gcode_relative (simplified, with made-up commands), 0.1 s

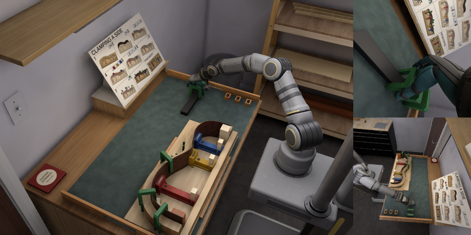R 598 -283 81, 0 -26 -96, 100 0 0, 54, tips 13 -6 104, 13 84 105, 5 37 63. Base. Camera 125 910 1105, 31 -65 -69, -90 -44 1

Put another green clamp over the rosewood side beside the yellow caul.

G91 G1 X0.0 Y0.0 Z0.0 A0.0 B0.0 C0.0 S45.8
